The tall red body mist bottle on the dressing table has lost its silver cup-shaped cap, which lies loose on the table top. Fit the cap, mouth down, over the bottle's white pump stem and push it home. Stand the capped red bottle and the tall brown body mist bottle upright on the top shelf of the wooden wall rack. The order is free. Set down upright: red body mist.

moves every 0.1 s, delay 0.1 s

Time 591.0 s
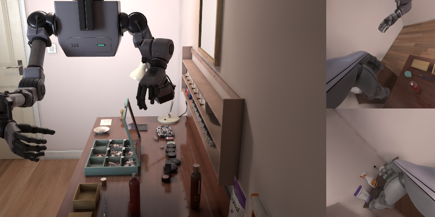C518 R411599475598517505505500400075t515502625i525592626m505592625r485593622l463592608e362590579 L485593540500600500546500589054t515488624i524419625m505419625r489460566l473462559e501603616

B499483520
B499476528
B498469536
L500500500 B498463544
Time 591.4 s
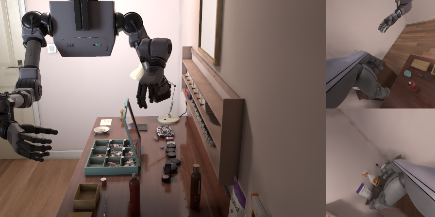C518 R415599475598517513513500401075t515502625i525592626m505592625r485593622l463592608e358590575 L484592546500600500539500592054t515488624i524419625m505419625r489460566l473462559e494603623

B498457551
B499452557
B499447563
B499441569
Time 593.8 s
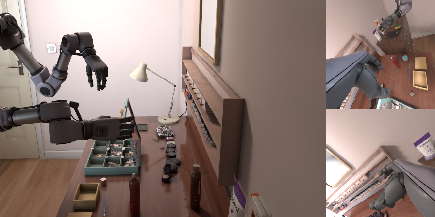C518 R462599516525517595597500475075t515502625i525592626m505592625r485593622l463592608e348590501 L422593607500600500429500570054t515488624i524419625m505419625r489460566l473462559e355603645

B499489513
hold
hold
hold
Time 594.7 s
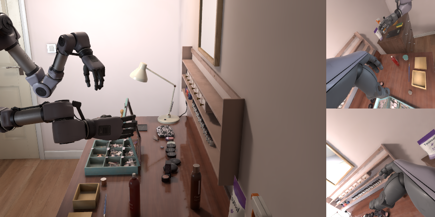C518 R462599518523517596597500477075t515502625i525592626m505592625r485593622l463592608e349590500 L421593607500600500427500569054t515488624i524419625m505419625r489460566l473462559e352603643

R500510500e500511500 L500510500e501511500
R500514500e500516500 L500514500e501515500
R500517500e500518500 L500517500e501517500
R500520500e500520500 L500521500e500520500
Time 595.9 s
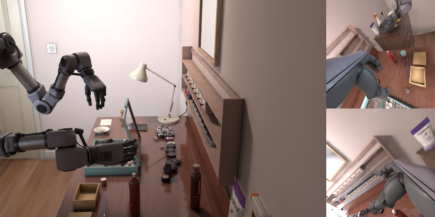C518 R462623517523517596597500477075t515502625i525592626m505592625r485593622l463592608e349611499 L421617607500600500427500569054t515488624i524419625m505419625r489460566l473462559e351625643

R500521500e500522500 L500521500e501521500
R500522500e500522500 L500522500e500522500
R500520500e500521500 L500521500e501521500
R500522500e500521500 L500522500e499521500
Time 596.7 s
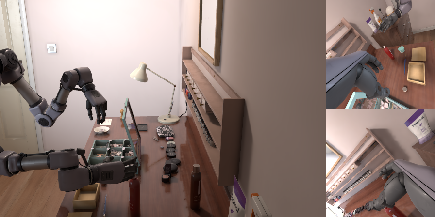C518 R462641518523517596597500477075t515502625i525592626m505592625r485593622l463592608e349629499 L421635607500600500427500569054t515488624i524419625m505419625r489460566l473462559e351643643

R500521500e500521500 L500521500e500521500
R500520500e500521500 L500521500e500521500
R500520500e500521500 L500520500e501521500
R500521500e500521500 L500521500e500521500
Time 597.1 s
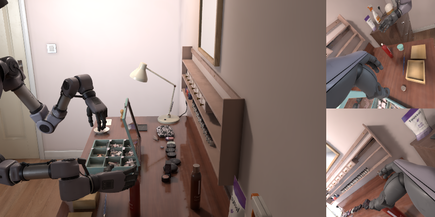C518 R462651517523517596597500477075t515502625i525592626m505592625r485593622l463592608e349640499 L421644607500600500427500569054t515488624i524419625m505419625r489460566l473462559e351654643

R500521500e500521500 L500521500e500521500
R500521500e500521500 L500521500e500521500
R500521500e500521500 L500521500e500521500
R500521500e500521500 L500521500e500521500
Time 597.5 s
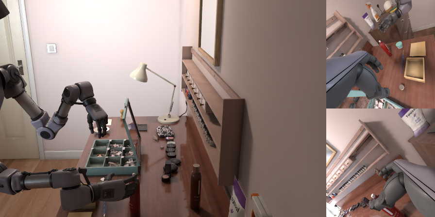C518 R462659518523517596597500477075t515502625i525592626m505592625r485593622l463592608e349646499 L421652607500600500427500569054t515488624i524419625m505419625r489460566l473462559e351660643

R500522500e500521500 L500522500e500522500
R500520500e500521500 L500520500e501521500
R500521500e500521500 L500521500e500521500
R500520500e500521500 L500520500e500521500
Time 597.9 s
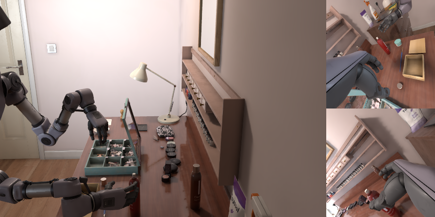C518 R462667517523517596597500477075t515502625i525592626m505592625r485593622l463592608e349655499 L421661607500600500427500569054t515488624i524419625m505419625r489460566l473462559e351669643

R500522500e500521500 L500522500e500522500
R500521500e500522500 L500521500e500522500
R500519500e500521500 L500519500e501521500
R500517500e500522500 L500517500e503520500
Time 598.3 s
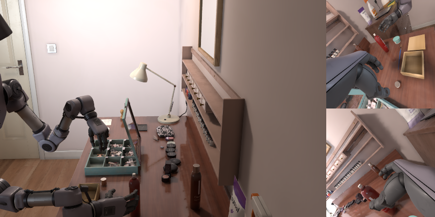C518 R462676517523517596597500477075t515502625i525592626m505592625r485593622l463592608e349664499 L421670607500600500427500569054t515488624i524419625m505419625r489460566l473462559e351678643

R500513500e500518501 L500512500e504516501
R500508500e500512500 L500508500e502510500
R500504500e500505500 L500504500e500505500
hold
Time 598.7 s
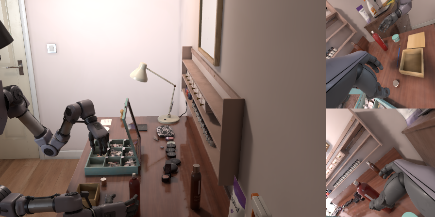C518 R462681518523517596597500477075t515502625i525592626m505592625r485593622l463592608e349672500 L421675607500600500427500569054t515488624i524419625m505419625r489460566l473462559e352685643

hold
hold
L502508500
L504517500
L506527500500499500500
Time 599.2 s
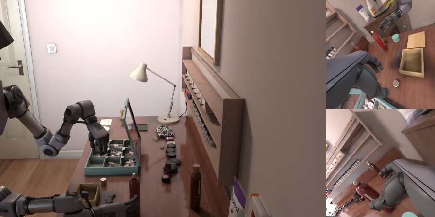C518 R462681518523517596597500477075t515502625i525592626m505592625r485593622l463592608e349672500 L421676607501600500427500569054t515488624i524419625m505419625r489460566l473462559e352686643

L507533500500499500500
L508535500
L508533500500499500500
L506526500
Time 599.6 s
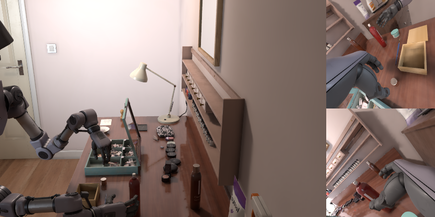C518 R462681517523517596597500477075t515502625i525592626m505592625r485593622l463592608e349672500 L424688607500600500427500568054t515488624i524419625m505419625r489460566l473462559e346689640

L504518500
L502508500
L501503500
hold
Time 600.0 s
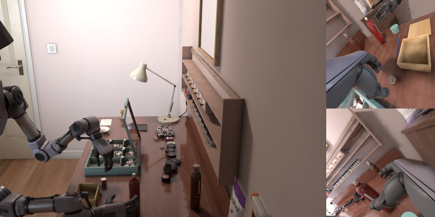C518 R462681517523517596597500477075t515502625i525592626m505592625r485593622l463592608e349672500 L426696607500600500426500568054t515488624i524419625m505419625r489460566l473462559e342690638

hold
hold
R503502508t500502500i500498500m500497500r500497500l500498501 L500506498t500499500
R507504518500499500500t500503500i500495500m500495500r500495500l501497501 L500513495t501493500i500503500m500503500r500500499
R510506529i500497500m500495500l501496501 L500521493t500498500i500501500m500501500r500500499
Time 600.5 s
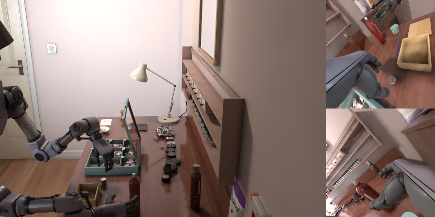C518 R463682519523517596597500477073t515503625i525591626m505591625r485591622l463591608e350671501 L426698607500600500426500568053t515487624i524419625m505419625r489460566l473462559e341691636

R512507536500499500500t500503500i500497500m500495500r500495500l501496501 L501526492t500496500i500504500m500504500r500500501
R511507538t500503500i500497500m500496500r500495500l501497500 L501527494t500494500i500503500r500500501
R510505535t500503500l500500499 L500526497t501484498i499508499m500508498r500500498l500500498
R507504528t500503500i500497500l500502499 L500521499t500499500i500502500m500501500r500500499l500500501
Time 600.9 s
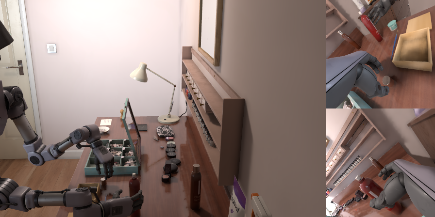C518 R467684532521517596598500478066t515506625i524587626m505585625r486586622l465583611e353668508 L426707604500600500426500568045t515482624i523422625m505423625r489460566l473462559e338693632

R504503519t500499500i500501500l499503498 L500515500t500504500l500500501
R502501510t500505500i500498500m500498500l499503498 L500508499r500500501l500500501
Rt500500499i500500499m500499500l499506498 Lr500500501
Rt500501500l499503498
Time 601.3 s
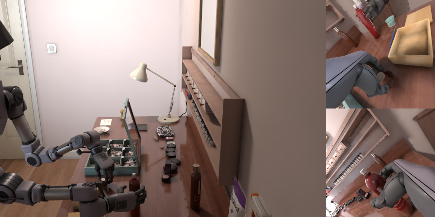C518 R469685541522517596598500478060t515509625i524585626m505583625r486584622l465581611e355667513 L426714604500600500426500568042t515481624i523425625m505424625r489460565l473462560e335694631

Rt500510500i500495500m500496500r500496500l500499498 Lt500498500i500502500m500502500
Rt500502500i500498500m500499500r500499500l499503499 Lt500495500i500505500m500505500
Rt500504500i500495500m500496500r500496500l499502498
Rt500503500i500495500m500495500r500495500l500500499 Lt500496500i500505500m500505500
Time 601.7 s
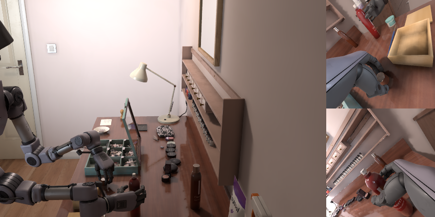C518 R469685541522517596598500478052t515514625i524582625m505581625r486582622l465581610e355667513 L426714604500600500426500568038t515480624i523426625m505426625r489460566l473463560e335694631

Lt500497500i500505500m500505500
Rt500504500i500495500m500495500r500495500l501496500 Lt500497500i500505500m500505500
Rt500504500i500495500m500501500r500495500l501495500 Lt500497500i500505500m500505500
Rt500504500i500495500r500495500 Lt500497500i500505500m500505500
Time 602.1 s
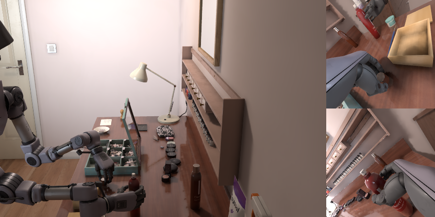C518 R470685541522517596598500478044t515517625i523577625m505576625r487577622l465581609e355667513 L426714604500600500426500568027t515475624i522433625m505432625r489460566l473463560e335694631

Rt500499500i500496500r500500499l501496500 Lt500501500i499506500m500505500
Rt500509498m500496499r500498499l501494500 Lt500497499i500502499m500502499
Rt501519496i499493499m500492499l501494500 Lt501486497i500506498m500505498r500500498l500500498
Rt502527493i499488497m500491498r500497500 Lt502475493i499509497m500508496r500500497
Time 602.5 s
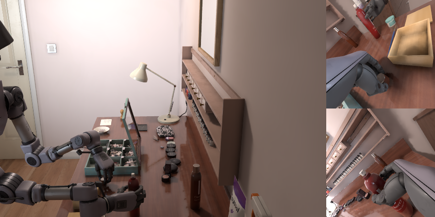C518 R470685541522517596598500478041t515519624i523574626m505576625r487575621l466573609e355667513 L426714604500600500426500568024t515476624i522437625m505437625r489460566l473463560e335694631

Lt502474491i499511496m500510495l500500497
Rt502525494i499486497m500492498l500498500 Lt502475492i499514496m500512495r500500497
Rr500496499 Lr500500497l500500498
Ll500500498
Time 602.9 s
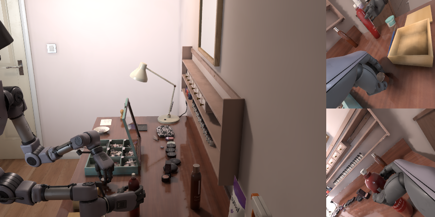C518 R469685541522517596598500478039t515520624i523574625m505575625r487575622l467570609e355667513 L426714604500600500426500568021t515472624i522436625m505436625r489460563l473462557e335694631

Ri499486497 Li499514495r500500497l500500498
L500498500
L500490500r500499497l500499498
L501479499
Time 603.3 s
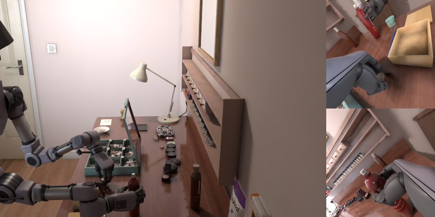C518 R469685541522517596598500478039t515520624i523574625m505575625r487575621l467569609e355667513 L426713604500600500426500568021t515472624i522437625m505437625r489460559l473462554e335694631

L505467494500502500500
L509458488500504500500t503475491r500499499l500499498
L514455481500505500500
L517456475500507501500
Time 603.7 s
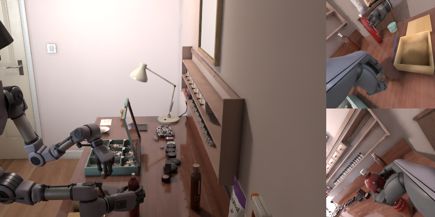C518 R469685541522517596598500478039t515520624i523574625m505575625r487575621l467569609e355667513 L428701601500600500428500569021t515472624i522437625m505437625r488459557l473461553e342692628

L519459473500508501500r500499499l500499499
L521458472500508500500
L521458472500508500500
L520459471500508500500
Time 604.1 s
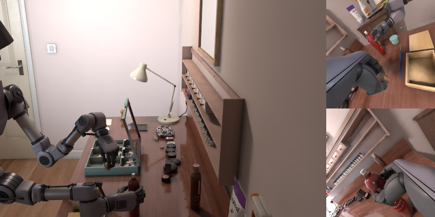C518 R470685541522517596598500478039t515520624i523574625m505575625r487575621l467569609e355667513 L435683590500600500436500577020t515472624i522437625m505437625r488458556l472460551e359685614

L521461470500508500500
L522464469500509500500
L524467466500509500500
L526472463499509500500
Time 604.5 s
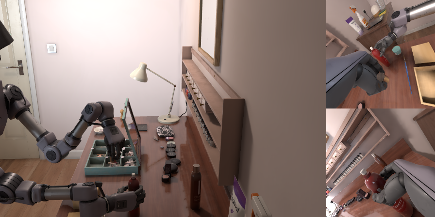C518 R469685541522517596598500478039t515520624i523574625m505575625r487575621l467569609e355667513 L444667578500600500446499584020t515472624i522437625m505437625r488457556l472460551e374671601

L528479460499509499500
L530485458500509499500
L530491457500508499500
L531495457499508499500
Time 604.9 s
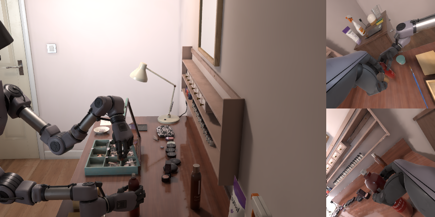C518 R469685541522517596598500478039t515520624i523574625m505575625r487575621l467569609e355667513 L455657561499600500457499591020t515472624i522437625m505437625r488457556l472460551e384655591

L530500459499508499500
L526503463499507499500
L517510475
L509515488500501499500
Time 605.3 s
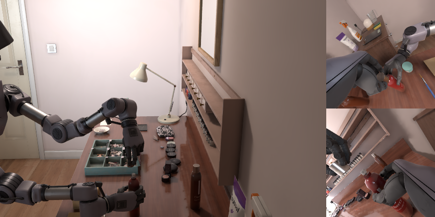C518 R470685541522517596598500478039t515520624i523574625m505575625r487575621l467569609e355667513 L467656544499600500468500595020t515472624i522437625m505437625r488457556l472460551e390637585

L503513497
hold
L501501500499500499500
hold
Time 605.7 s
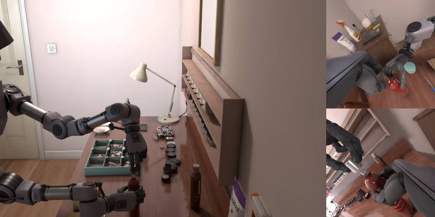C518 R469685541522517596598500478039t515520624i523574625m505575625r487575621l467569609e355667513 L469660541500600500469499595020t515472624i522437625m505437625r488457556l472460551e391634584

hold
hold
L500504499
L499509498
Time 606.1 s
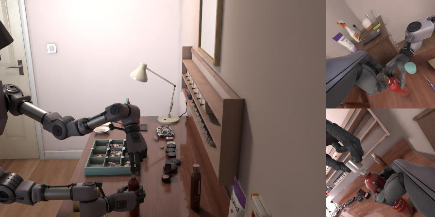C518 R469685541522517596598500478039t515520624i523574625m505575625r487575621l467569609e355667513 L470660541500600500470500595020t515472624i522437625m505437625r488457556l472460551e391635584

L499512498
L499512499
L500511500
L500510500t503481495i499510497m500509497
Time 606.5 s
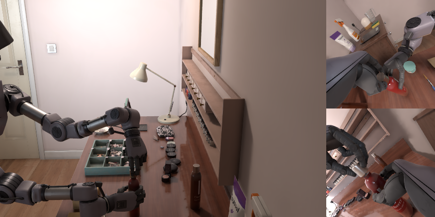C518 R469685541522517596598500478039t515520624i523574625m505575625r487575621l467569609e355667513 L469665541500600500470500595020t515472624i522437625m505437625r488457556l472460551e390637584

Lt501494499i500504499m500503499
Lt500501500i500499500m500499500
hold
Li500499500m500499500
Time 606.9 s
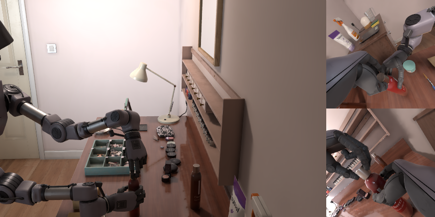C518 R469685541522517596598500478039t515520624i523574625m505575625r487575621l467569609e355667513 L469667541500600500470500595024t515475624i522435626m505435625r488457556l472460551e389638584

Lt500500499i500499500m500499500
Lt500502500i500497500m500497500
Lt500506500i501492500m500493500r500501503l500501502
Lt500507500m500492499r500502506l501502505
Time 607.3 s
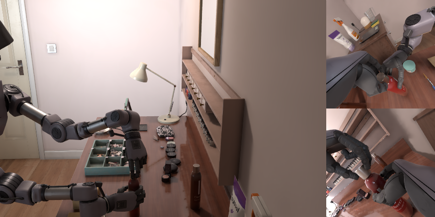C518 R469685541522517596598500478039t515520624i523574625m505575625r487575621l467569609e355667513 L469667541500600500470500595028t515475624i522433626m505433625r488457556l472460551e389638584

Lt500504501m500495500r500503507l501503506
Lt500501500r500501506l500501505
Lt500499500r500500504l500500504
L500499500r500500503
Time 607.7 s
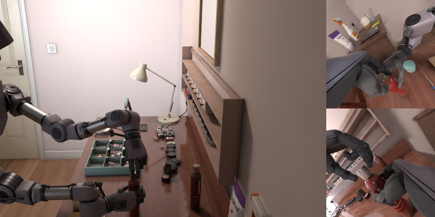C518 R469685541522517596598500478039t515520624i523574625m505575625r487575621l467569609e355667513 L469667541500600500470500595039t515481624i523426626m505426625r489460564l473463557e389638584

L500493500
L500486501
L499485507
L497488513
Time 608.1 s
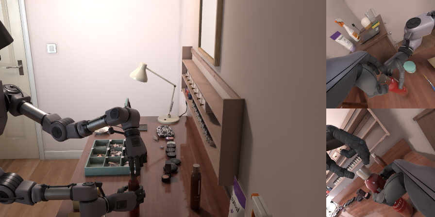C518 R469685541522517596598500478039t515520624i523574625m505575625r487575621l467569609e355667513 L469663541500600500470500595038t515480624i523426626m505427625r489460566l473462559e390637584

L495494516500500501500
L496498514
L498501509
hold
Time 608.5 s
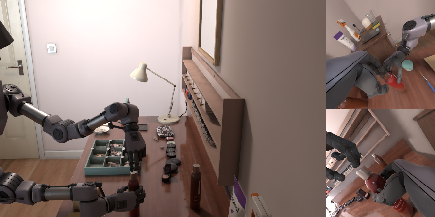C518 R469685541522517596598500478039t515520624i523574625m505575625r487575621l467569609e355667513 L468661547500600500469500595038t515480624i523426626m505427625r489460566l473462559e390640586

hold
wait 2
L500504500
L500509500500501500500
L500512500
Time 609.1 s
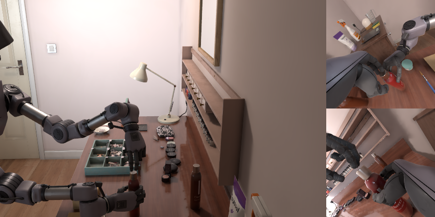C518 R469685541522517596598500478039t515520624i523574625m505575625r487575621l467569609e355667513 L468662547500600500470500595038t515480624i523426626m505427625r489460566l473462559e390640587

L500512500501500500500
L499515501
L497519501i500499500
L497518502502500501500m500498501
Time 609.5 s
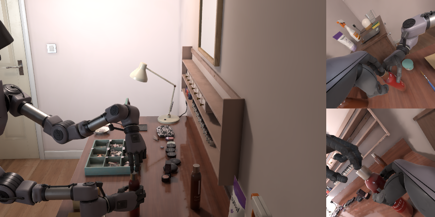C518 R470685541522517596598500478039t516520624i523574625m505575625r487575621l467569609e355667513 L468663546501600499470501595037t515480624i523428625m505428625r489460566l473462559e389641587

L497516503i500498501
L497509503i500497501m500496502
L497501502i500496502m500495502
L500495495
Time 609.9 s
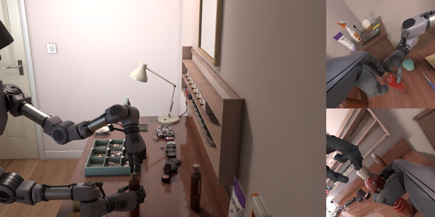C518 R470685541522517596598500478039t516520624i523574625m505574625r487574621l467569609e355667513 L468663546501600498471502596037t515480624i523428624m505429624r489460566l473462559e389642587

L503493487
L506499484i500501500
L505509487m500502499
L503516493
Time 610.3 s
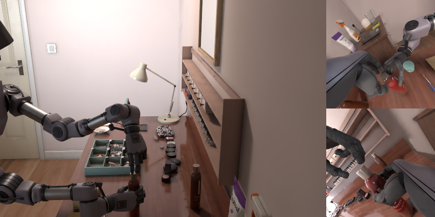C518 R470685541522517596598500478039t515520624i523574625m505574625r487575621l467569609e355667513 L469662542500600500470500596040t515480624i523425626m505424626r489460566l473462559e390636585

L501517497
L500511499
hold
L500500500
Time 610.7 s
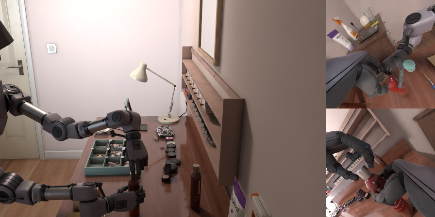C518 R469685541522517596598500478039t515520624i523574625m505574625r487575621l467569609e355667513 L470668541500600501470499595039t515480624i523426626m505426625r489460566l473462559e390636584

Lt500499500i500504499m500501500
Lt500496500i499507499m500504500
hold
Lt500496500i500504500m500504500
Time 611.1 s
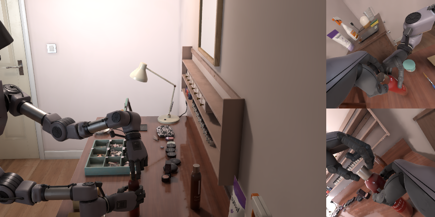C518 R469685541522517596598500478039t515520624i523574625m505574625r487575621l467569609e355667513 L470668541500600501470499595033t515478624i522431625m505429625r489460566l473462559e390637584

Lt500496500i500504500m500504500
Li500504500m500504500
Lt500496500i500504500m500504500
Lt500501500i500499500m500504500
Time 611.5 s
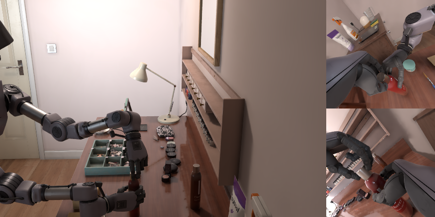C518 R469685541522517596598500478039t516520624i523574625m505574625r487575621l467569609e355667513 L470668541500600500470500595026t515475624i522435625m505434625r489460566l473462559e390637584

Lm500504500
Lm500504500
Rt501525494m500492498 Lt500498500i500501500m500499500
Lt500493499i500503499m500501499r500500499
Lt500492499m500502499r500500497l500500497
L500499500i500503500m500503499
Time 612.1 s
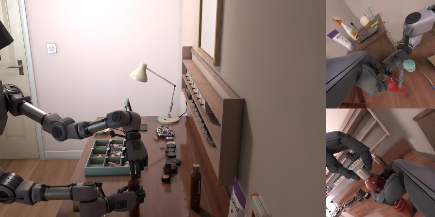C518 R469685541522517596598500478039t515520624i523574625m505574625r487575621l467569609e355667513 L470668541500600500470500595025t515475624i522434625m505436625r489460566l473462559e390637584

L500497500t501493498i500504499m500504498r500500497
Lt501491498i500505499m500505498r500500497l500500498
Lt501490497i500506498l500500498
Lt501489497m500506498r500500497l500500498
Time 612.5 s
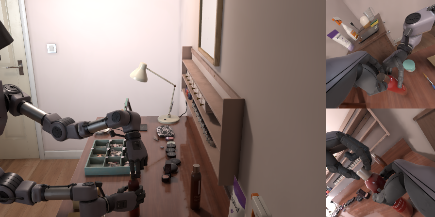C518 R469685541522517596598500478039t515520624i523574625m505574625r487575621l467569609e355667513 L470668541500600501470499595023t515474624i522435625m505437625r489460562l473462556e390637584

Lt501487497i499507498r500499497l500499498
Lm500507498l500499498
Lt502486496r500499498l500499498
Lm500507497r500499498l500499498
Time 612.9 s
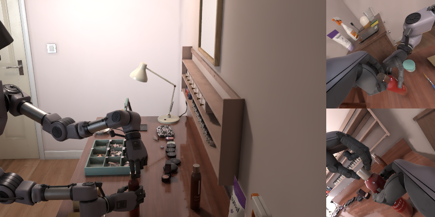C518 R469685541522517596598500478039t515520624i523574625m505574625r487575621l467569609e355667513 L470668541500600501470499595022t515473624i522435625m505437625r488459558l473461553e390637584

hold
L500500500
Lt501487497r500499499l500499499
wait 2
L500500500
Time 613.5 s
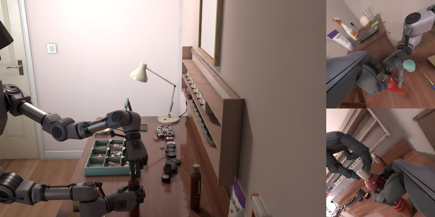C518 R469685541522517596598500478039t515520624i523574625m505574625r487575621l467569609e355667513 L470668541500600500470500595022t515473624i522435625m505437625r488457556l472460551e390637584

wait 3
Lm500506498
Rt502533490i499481495m500489497r500496500 Lt501494499i500503499m500503499
Rt502535489i499480495r500495499 Lt500501500i500499500m500501500
Rt503536488i499479495m500488497l500499500 Lm500499500
Li500499500
Lt500500499i500499500m500499500
Lt500501500i500498500m500498500
Lt500505500i500495500m500494500r500500501l500500501
Lt500506500i501494500m500492500r500501505l500501504
Lt500504500m500493500r500503506l501503505
